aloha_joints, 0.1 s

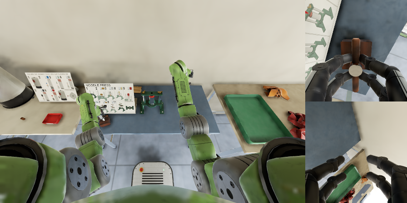R joints -7 6 70 34 -5 -99 58, 687 -268 361, 47 -53 -71, 73 -22 65, 40, tips 18 -28 146, 18 28 146, -18 28 146, -18 -28 146. L joints 30 7 47 35 35 -108 24, 501 437 103, 0 0 -100, -94 -34 0, 7, tips 18 10 146, 18 -12 147, -18 -12 146, -18 11 145. Torso joints 810. Base. Head 0 54. Camera 107 1 886, 58 0 -82, 0 -100 0
[0.522, 0.119, 0.817, 0.614, 0.605, -1.879, 0.422, 0.05, 0.018, 0.010, 0.146, 0.018, -0.012, 0.147, -0.018, -0.012, 0.146, -0.018, 0.011, 0.145, -0.125, 0.113, 1.230, 0.590, -0.094, -1.736, 1.019, 0.32, 0.018, -0.028, 0.146, 0.018, 0.028, 0.146, -0.018, 0.028, 0.146, -0.018, -0.028, 0.146, 0.810, 0.000, 0.000, 0.000, -0.001, 0.950]

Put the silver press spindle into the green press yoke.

[0.521, 0.109, 0.838, 0.619, 0.613, -1.899, 0.433, 0.00, 0.018, -0.017, 0.130, 0.018, 0.026, 0.121, -0.018, 0.024, 0.123, -0.018, -0.024, 0.123, -0.125, 0.112, 1.231, 0.591, -0.094, -1.736, 1.019, 0.32, 0.018, -0.028, 0.146, 0.018, 0.028, 0.146, -0.018, 0.028, 0.146, -0.018, -0.028, 0.146, 0.810, 0.000, 0.000, 0.000, -0.001, 0.950]
